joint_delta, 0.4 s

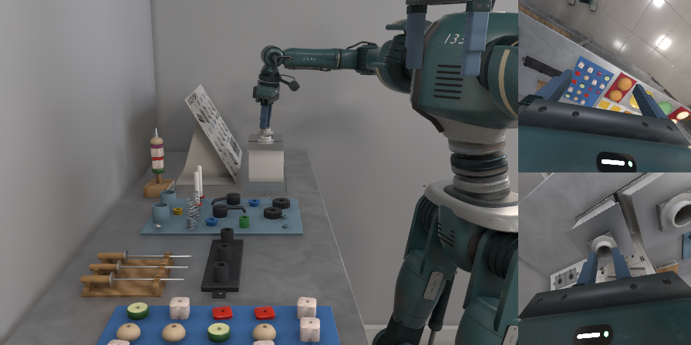R joints 111 105 -108 99 -98 87 -154, 308 -595 1046, 9 -6 -99, 52 85 0, 28. L joints 149 67 -116 106 119 -112 39, 351 348 1294, 0 0 -100, 0 100 0, 110. Torso joints 492. Base. Camera 763 942 1341, -26 -93 -27, -96 27 0

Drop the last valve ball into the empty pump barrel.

R496463510521507501540500 L500500500499500500499500 B500500500
